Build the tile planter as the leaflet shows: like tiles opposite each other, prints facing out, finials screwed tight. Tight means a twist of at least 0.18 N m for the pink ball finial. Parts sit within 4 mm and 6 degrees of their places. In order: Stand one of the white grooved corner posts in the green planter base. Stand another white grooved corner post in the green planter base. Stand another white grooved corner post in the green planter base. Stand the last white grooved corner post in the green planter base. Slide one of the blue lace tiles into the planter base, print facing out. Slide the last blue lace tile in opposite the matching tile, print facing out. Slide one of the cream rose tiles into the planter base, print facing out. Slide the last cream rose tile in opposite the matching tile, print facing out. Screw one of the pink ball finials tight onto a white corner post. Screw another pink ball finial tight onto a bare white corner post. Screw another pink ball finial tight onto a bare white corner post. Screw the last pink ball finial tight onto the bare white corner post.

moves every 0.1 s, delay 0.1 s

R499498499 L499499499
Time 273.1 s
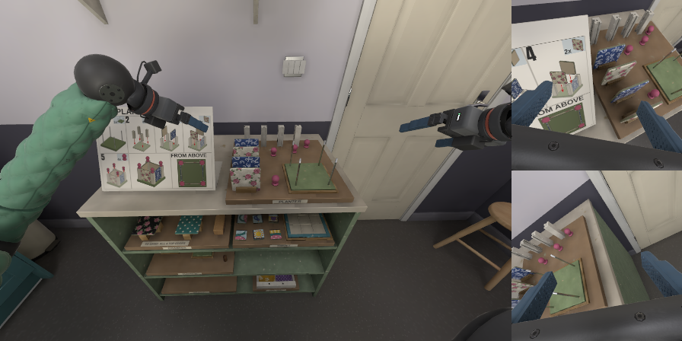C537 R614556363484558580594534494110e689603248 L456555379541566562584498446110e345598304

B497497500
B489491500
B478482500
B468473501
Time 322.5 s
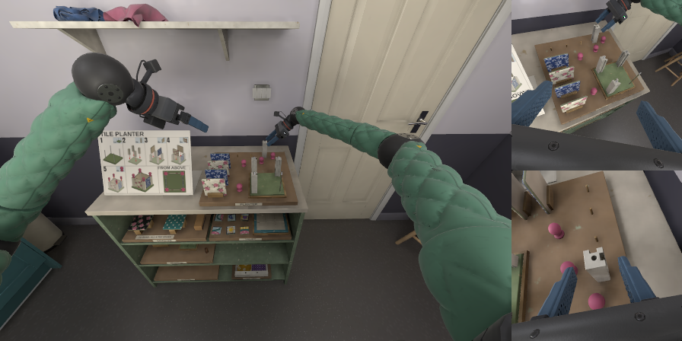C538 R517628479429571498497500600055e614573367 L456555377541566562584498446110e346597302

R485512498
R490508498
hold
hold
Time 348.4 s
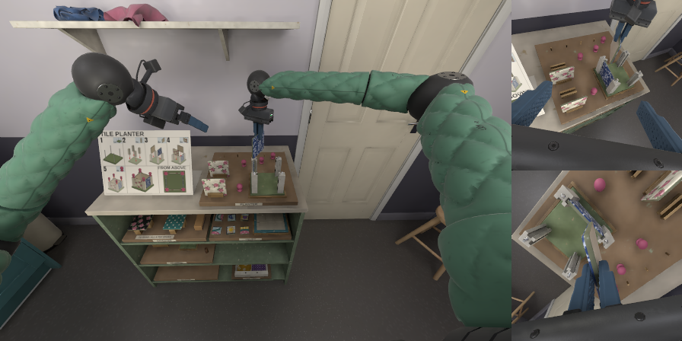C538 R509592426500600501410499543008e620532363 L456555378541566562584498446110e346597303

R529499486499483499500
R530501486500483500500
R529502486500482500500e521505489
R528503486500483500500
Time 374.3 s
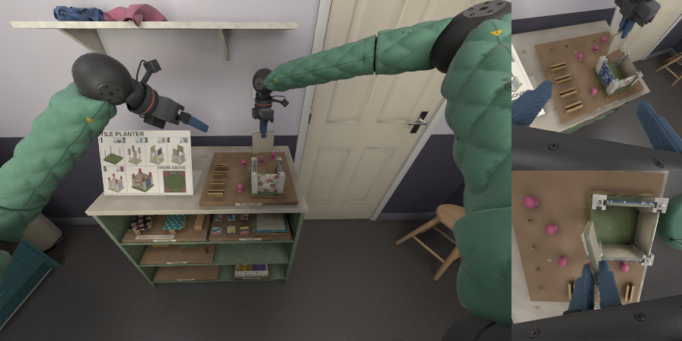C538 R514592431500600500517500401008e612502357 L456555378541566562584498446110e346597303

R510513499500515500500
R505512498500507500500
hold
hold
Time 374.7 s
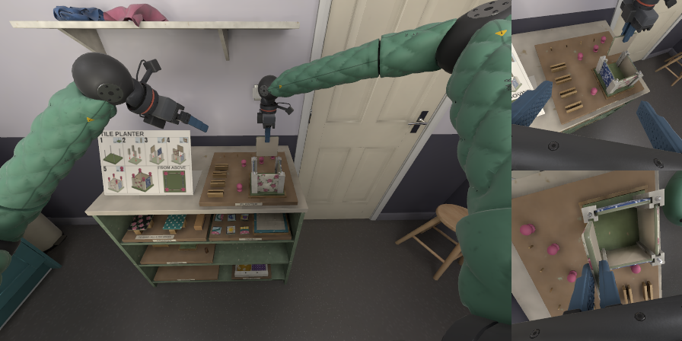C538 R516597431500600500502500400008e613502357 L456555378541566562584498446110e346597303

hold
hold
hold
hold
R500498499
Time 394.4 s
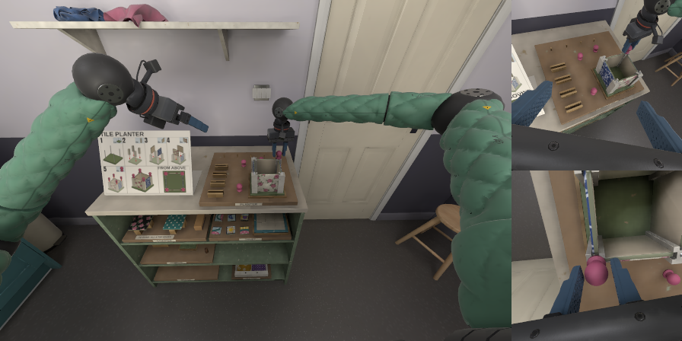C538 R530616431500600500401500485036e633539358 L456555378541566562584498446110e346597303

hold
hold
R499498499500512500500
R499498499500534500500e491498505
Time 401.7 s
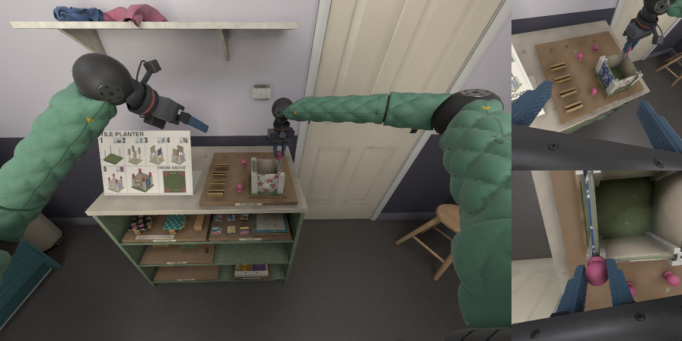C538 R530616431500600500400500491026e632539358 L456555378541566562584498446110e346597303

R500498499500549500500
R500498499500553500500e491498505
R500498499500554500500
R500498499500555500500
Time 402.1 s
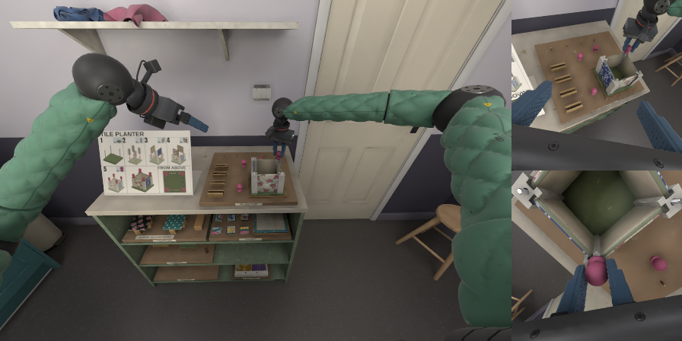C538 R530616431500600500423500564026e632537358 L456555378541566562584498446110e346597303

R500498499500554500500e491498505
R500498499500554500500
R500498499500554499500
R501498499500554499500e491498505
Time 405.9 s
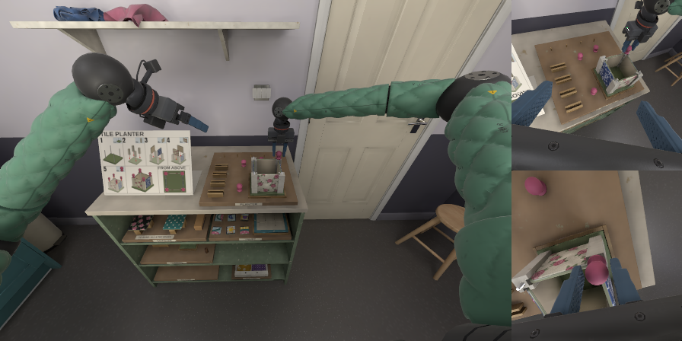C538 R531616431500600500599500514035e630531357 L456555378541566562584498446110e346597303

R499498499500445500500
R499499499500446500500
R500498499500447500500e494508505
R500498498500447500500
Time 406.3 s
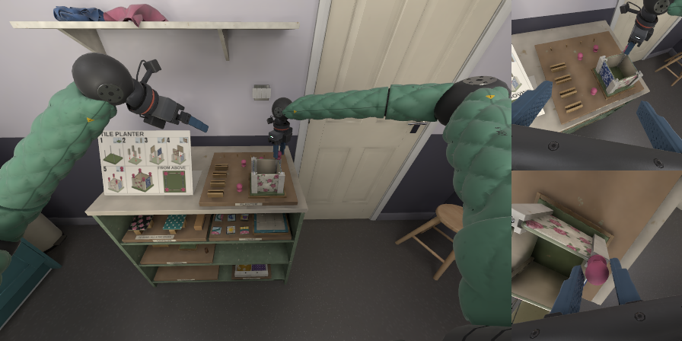C538 R530616431500600500556500583035e631533358 L456555378541566562584498446110e346597303

R499499498500447500500e494508505
R499499499500445501500
R500498499500446501500e494507505
R500498499500447500500
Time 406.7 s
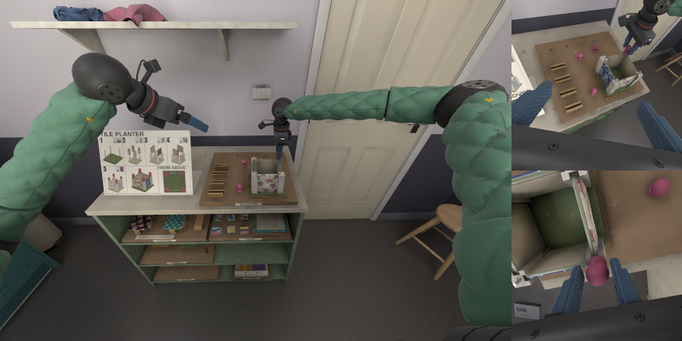C538 R530616431500600500477500597035e632535358 L456555378541566562584498446110e346597303

R500498499500447500500
R500499499500447500500
R500499499500447500500e493506505
R500498498500446500500
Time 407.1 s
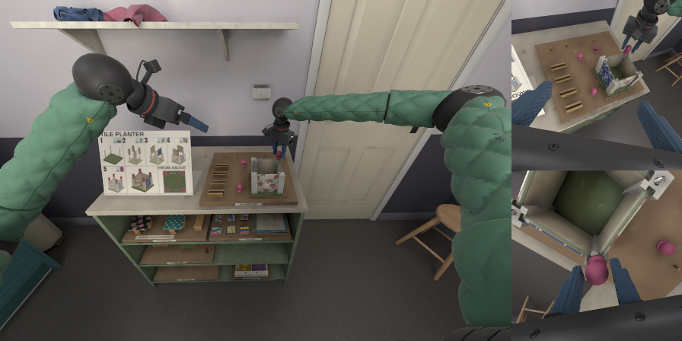C538 R530616431500600500413500550035e632538358 L456555378541566562584498446110e346597303

R499497498500447500500
R500498499500458500500
R500499499500481500500
hold
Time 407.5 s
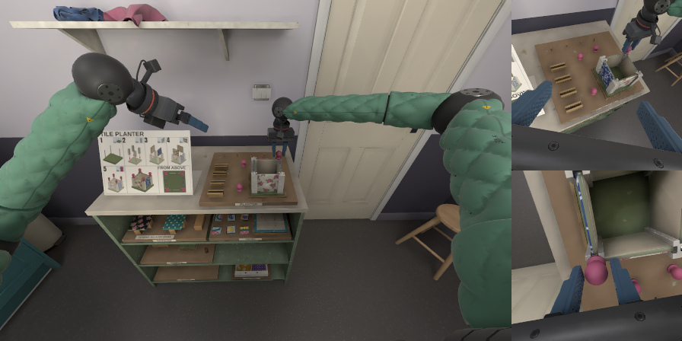C538 R531616431500600500401500485035e633540358 L456555378541566562584498446110e346597303

hold
hold
R500498499501500500465
hold
R500498499500500500500
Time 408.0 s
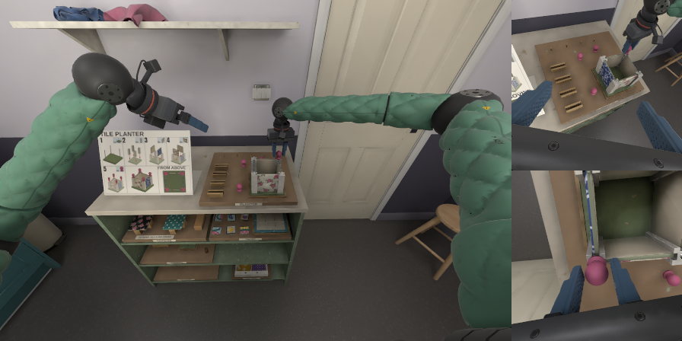C538 R531616431500600500401500484027e633540358 L456555378541566562584498446110e346597303

hold
R499498499500512500500e493499504
R499498499500534500500
R499498499500549500500
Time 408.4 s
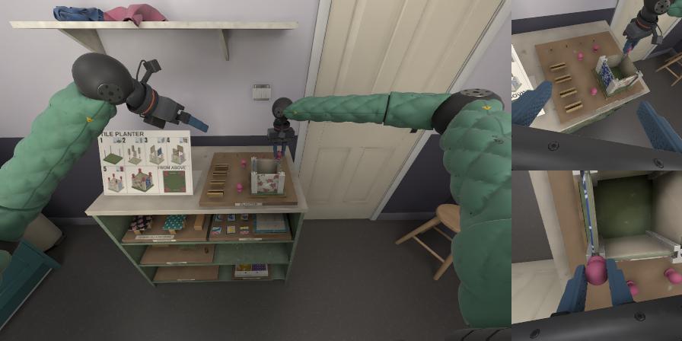C538 R530616431500600500400500507026e632539358 L456555378541566562584498446110e346597303

R500498499500554500500e491497505
R500498499500553500500
R500498499500553500500
R500498499500553500500e491498505
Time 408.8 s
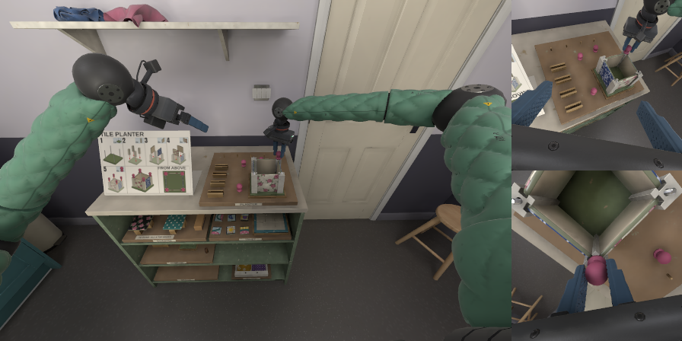C538 R531616431500600500430500571026e632537358 L456555378541566562584498446110e346597303

R500498499500553500500
R500498499500555499500
R500498499500554499500
R500498498500554500500e491497505
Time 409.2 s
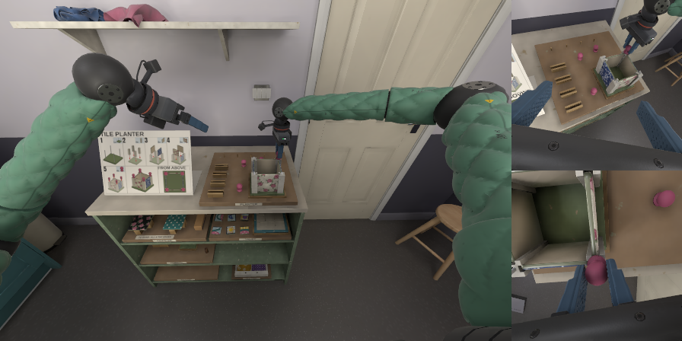C538 R531616431500600500515500599026e631535358 L456555378541566562584498446110e346597303

R500498498500554500500
R500498498500553500500
R500498498500553500500e490497505
R500498498500553499500
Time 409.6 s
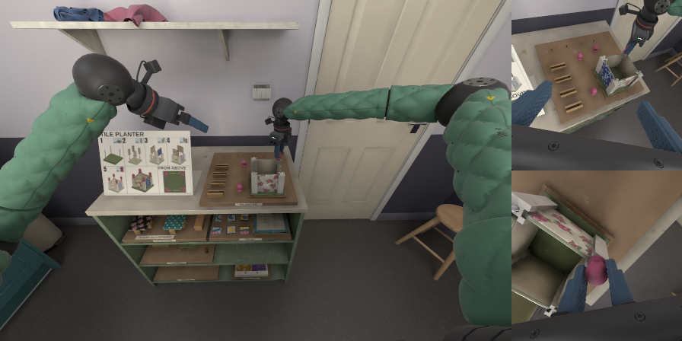C538 R531617431500600500576500565026e631532357 L456555378541566562584498446110e346598303

R500498498500553499500
R499498498500554500500e491498505
R499498498500554500500
R499498498500545500500
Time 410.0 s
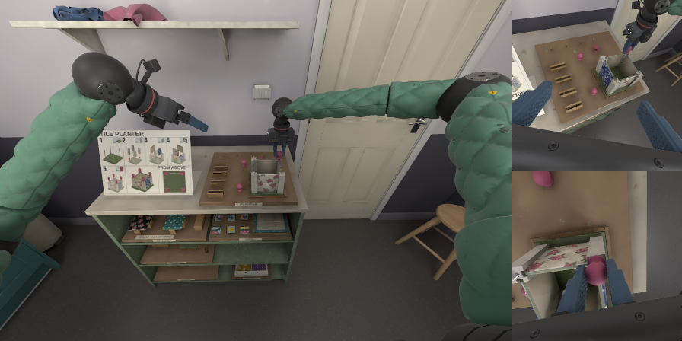C538 R530616431500600500599500489026e630529357 L456555378541566562584498446110e346597303

R499498498500529500500
R499498498500517500500e491499505
R499498498500514500500
R499498498500513500500
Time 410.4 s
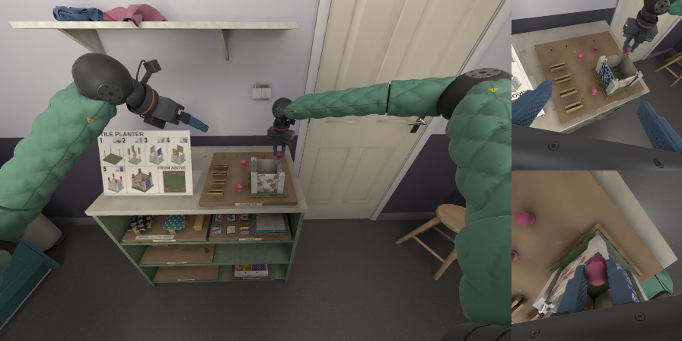C538 R530616431500600500586500450026e629528357 L456555378541566562584498446110e346597303

R499498498500513500500
R499498498500513500500
R499498498500513500500
R499498498500512500500
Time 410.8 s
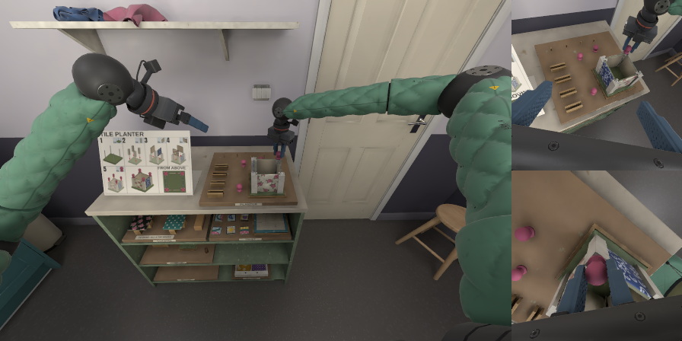C538 R530616431500600500574500433026e629527357 L456555378541566562584498446110e346597302

R499498498500508500500
R499498499500505500500
R500498499500500500500
hold
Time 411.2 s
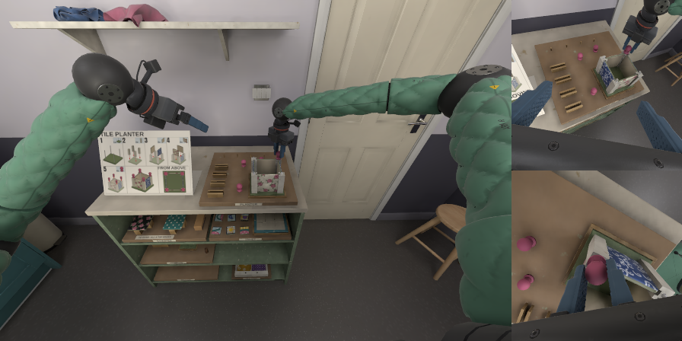C538 R530616431500600500567500426025e629527357 L456555378541566562584498446110e346597303

hold
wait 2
R499498498500500500500
R499498498500507500500
R500498498500513500500
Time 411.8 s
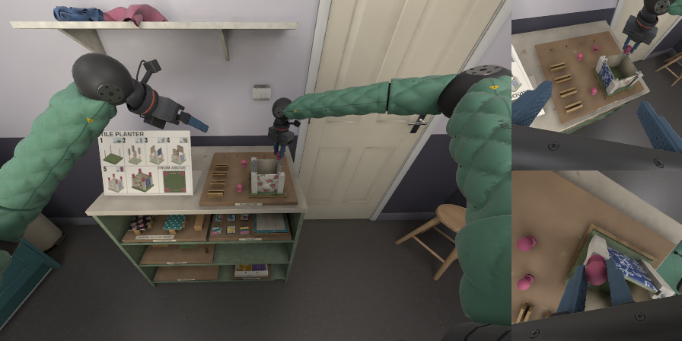C538 R530616431500600500565500424025e629527357 L456555378541566562584498446110e346597303

R500498499500511500500
hold
hold
hold
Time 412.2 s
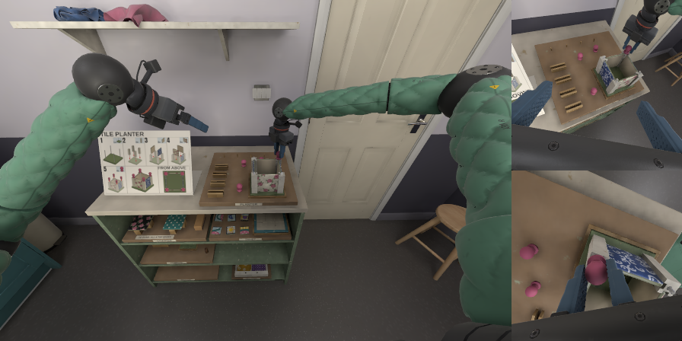C538 R531616431500600500558500418025e629527357 L456555378541566562584498446110e346597303

R500498499500501500519
hold
hold
hold
R499494498
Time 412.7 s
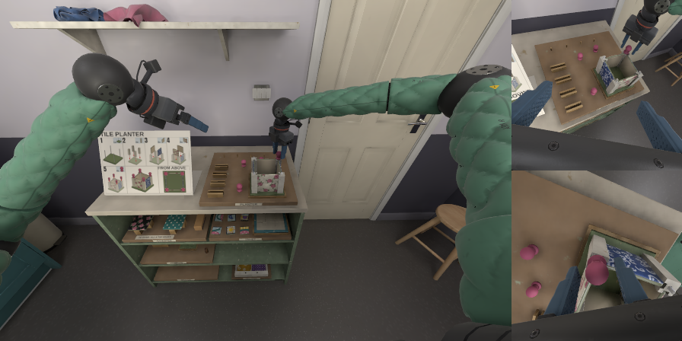C538 R531616431500600500557500418044e629527357 L456555378541566562584498446110e346597303

R499485498
R498475500501495500500
R494467502500488500500
R489472504500480500500e483494508
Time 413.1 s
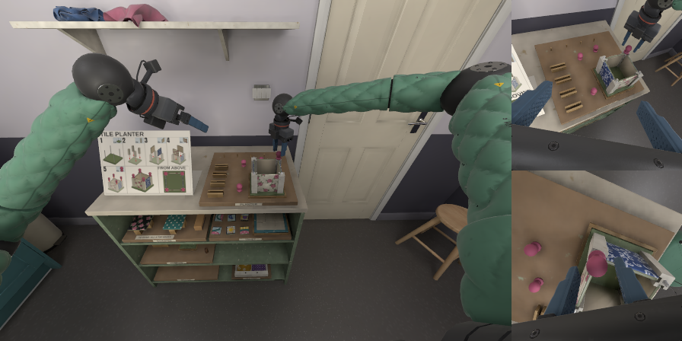C538 R530609431500600500562501421044e629524356 L456555378541566562584498446110e346597303

R485487507500472500500e479501512
R483498509500467499500e476508515
R483503509500466500500e477511515
R483505509500466500500
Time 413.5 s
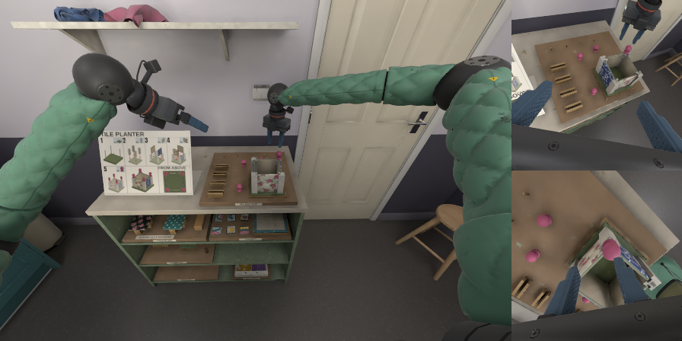C538 R523605436500600500592500460044e623524360 L456555378541566562584498446110e346597303

R483506508501466500500
R484508508501467500500
R483509508500466500500
R483511508500466500500
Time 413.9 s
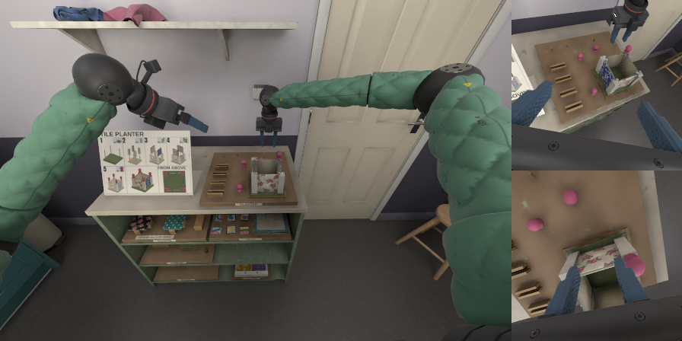C538 R516608439500600500600500505044e615529365 L456555378541566562584498446110e346597303

R483512508500466500500e475516513
R484512509500466500500e475515512
R484512509500466500500e474516512
R484513508501466501500e475518512
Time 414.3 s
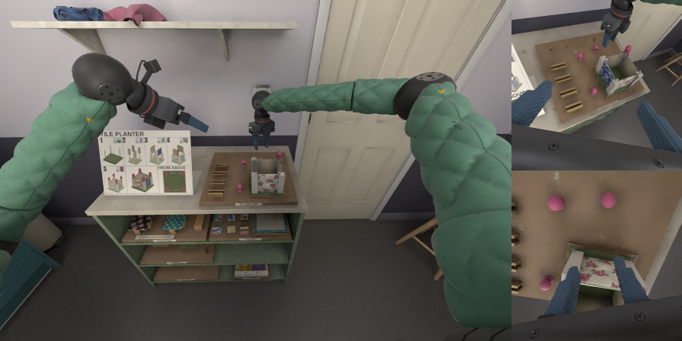C538 R509614444501600500584500555044e607534369 L456555378541566562584498446110e346597303

R484514508501467501500e475518511
R484513508500467500500
R484514508500466500500
R484514509501466500500
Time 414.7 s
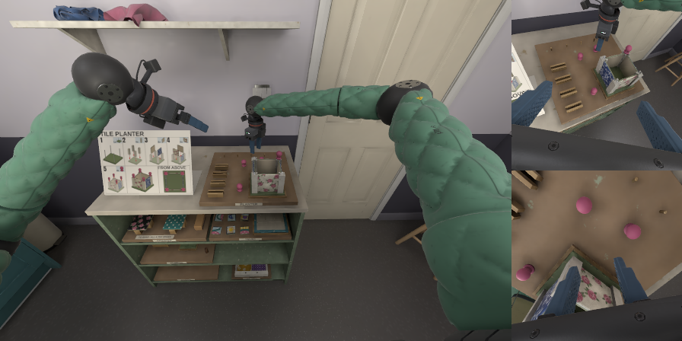C538 R501621448500600499546500589044e599540372 L456555377541566562584498446110e346597303

R484514509501466500500
R484514509500466500500
R484514508500466500500
R484513508500467500500
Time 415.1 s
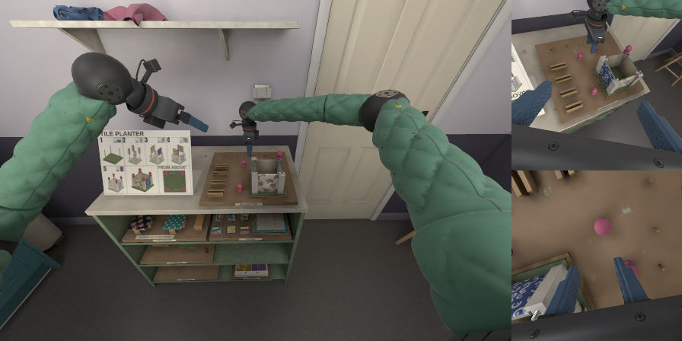C538 R494628452500600500495500600044e591546375 L456555377541566562584498446110e346597303

R485512508500469500500e470516506
R489510506501474500500
R492507504501481501500
R497504501500489501500
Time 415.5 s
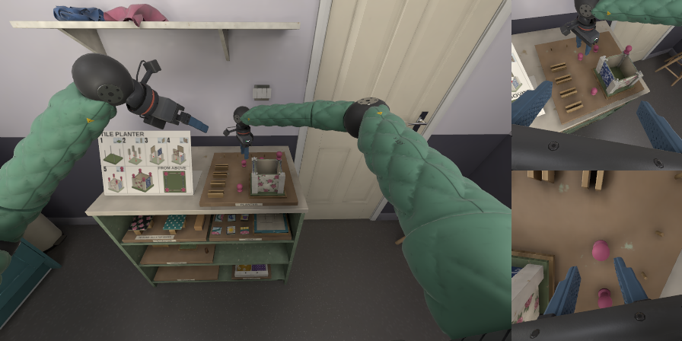C538 R487634456500600500451500587044e584550376 L456555377541566562584498446110e346598302

R500500500500496500500
hold
hold
hold
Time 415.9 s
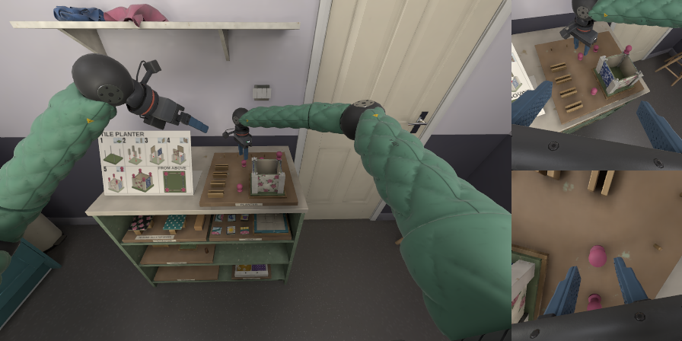C538 R487635456500600500448500585044e583551376 L456555377541566562584498446110e346597302

hold
hold
R502498500
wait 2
R501499498
hold
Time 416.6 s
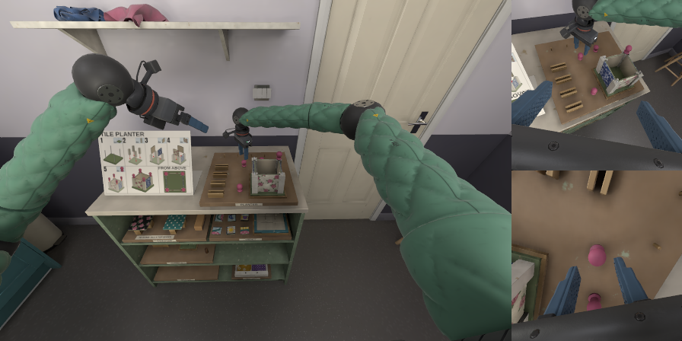C538 R487635456500600500448500585044e583551376 L456555377541566562584498446110e346598302

R501502499
R502509500
R502516499
R501520499
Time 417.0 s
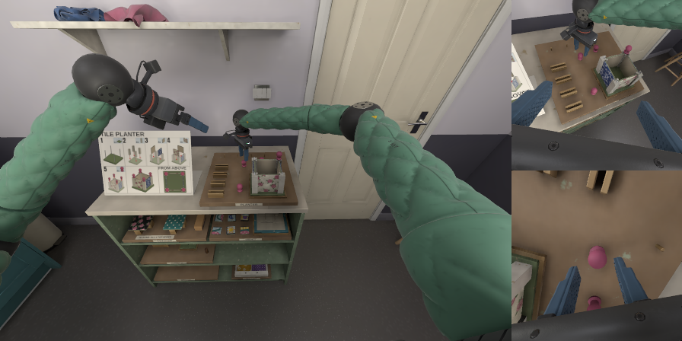C538 R488639456500600500448500585044e583553377 L456555377541566562584498446110e346598302

R501520499
R501515499
R501507499
R501501499
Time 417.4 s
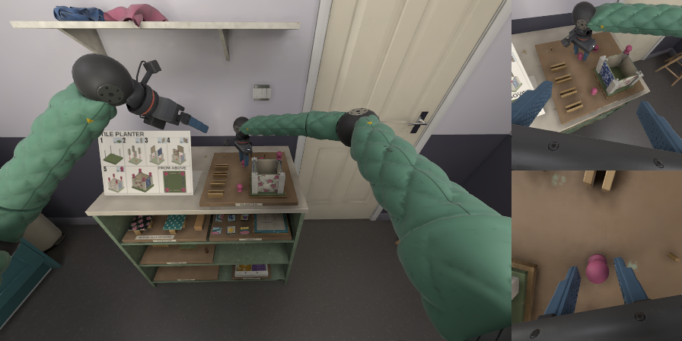C538 R487646456500600500448500585044e582557377 L456555377541566562584498446110e346597302

hold
hold
hold
R501499499500500500460
R501499499500500500460
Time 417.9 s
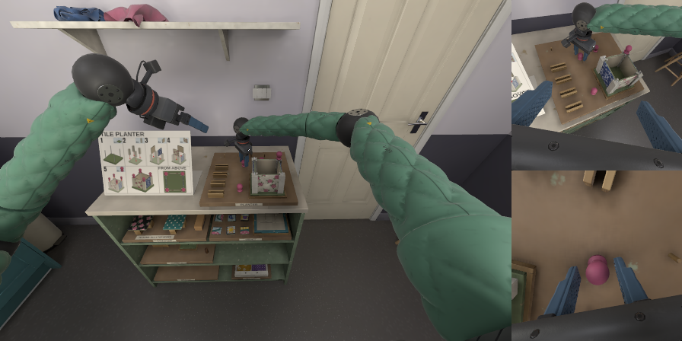C538 R487646456500600500448500585027e582557377 L456555377541566562584498446110e346598302

R501498499500500500463
hold
R501494499
R502486499
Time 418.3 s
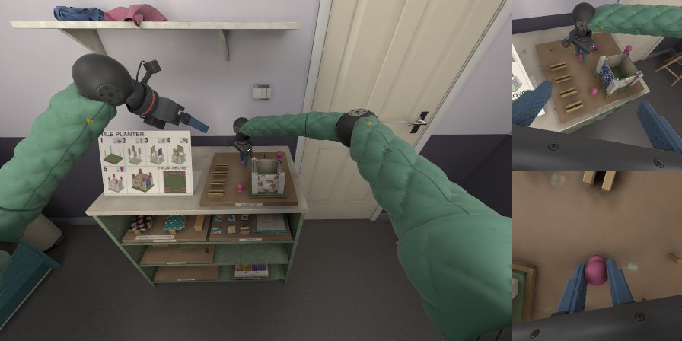C538 R487646456500600500448500585026e582557377 L456555377541566562584498446110e346598302

R503475496500497500500
R505465491500493500500
R508459485500489500500e508481498
R511459481500486500500e512481497
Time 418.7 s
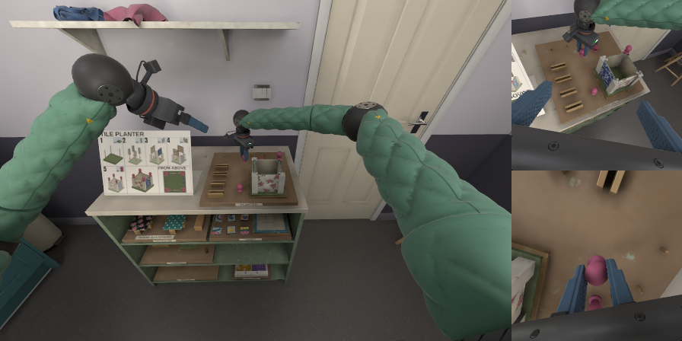C538 R490630452500600501438500578026e588548376 L456555377542566562584498446110e346597302

R512458479499484500500
R513459478499483500500
R513463479499483500500
R512467479500483500500
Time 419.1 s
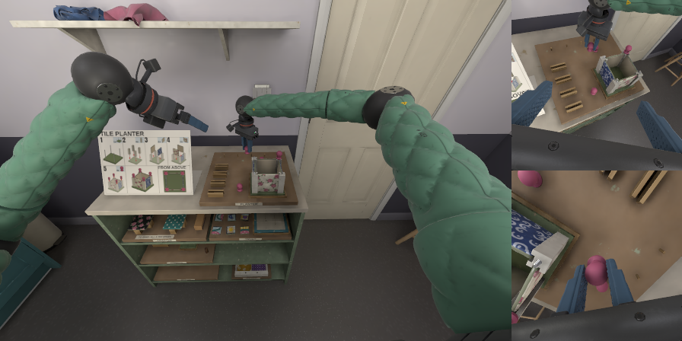C538 R494615444500600500422500562026e598539373 L456555377542566562584498446110e346597303

R512474478500483500500
R512482478499483500500
R512491479499484500500
R511501480500484500500
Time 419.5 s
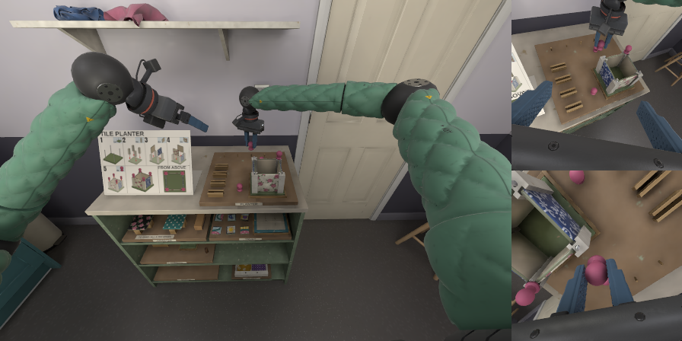C538 R500607434500600500407500537026e607536369 L456555378541566562584498446110e346597303

R509507484500487500500
R507508489499492500500e500505501
R504506493499495500500e499505501
R501502496
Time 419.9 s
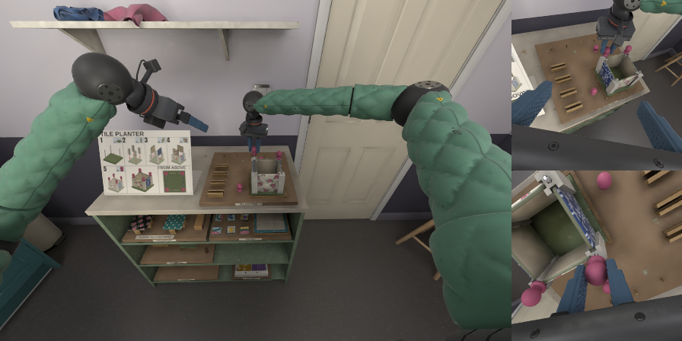C538 R502611430500600500403500526026e612537368 L456555378541566562584498446110e346597303

hold
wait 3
R500498499
R500498499501500500500
hold
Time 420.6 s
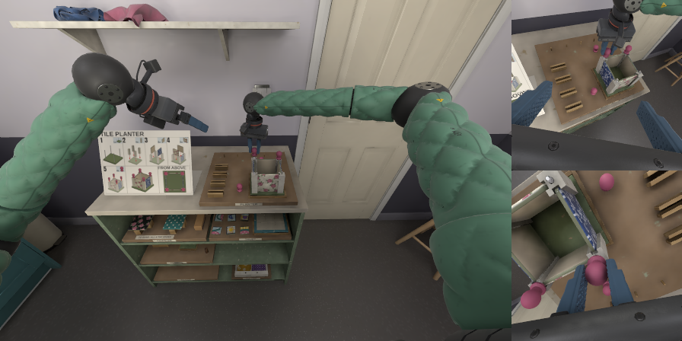C538 R502611430500600500403500526026e612538368 L456555378541566562584498446110e346597303

hold
R500500499
R499501500
R499503500
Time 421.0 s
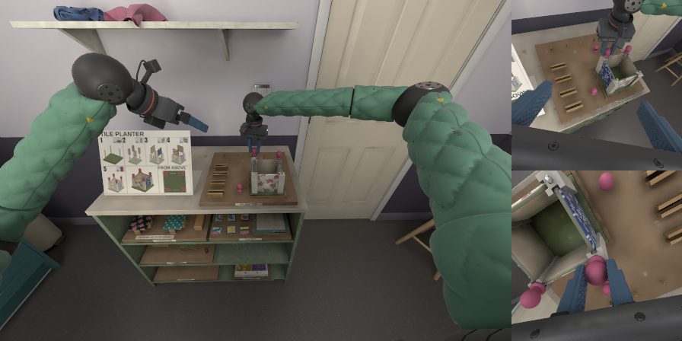C538 R502612430500600500403500526026e611538368 L456555378541566562584498446110e346597303

R500503499
R501503499
R501503499
R501503499
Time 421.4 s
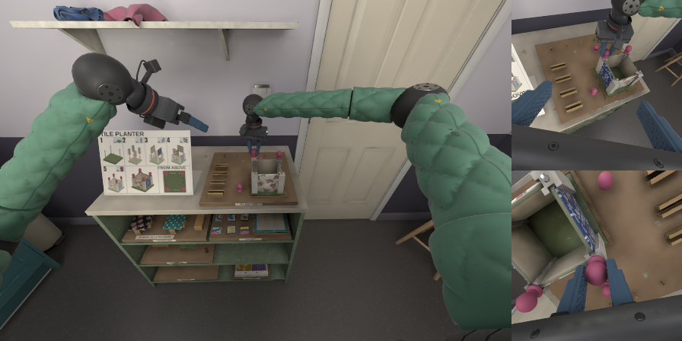C538 R502614430500600500403500526026e611539368 L456555378541566562584498446110e346597303

R500503498
R500503498
R500504499
hold
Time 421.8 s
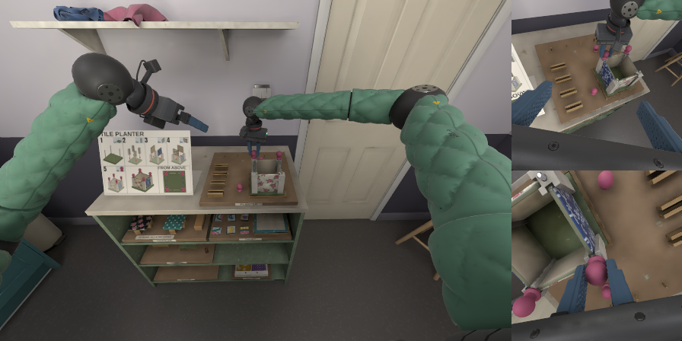C538 R502615430500600500403500526026e611540368 L456555378541566562584498446110e346597303

R501500499
hold
hold
R501500499500522500500
R501500499500544500500e492500503
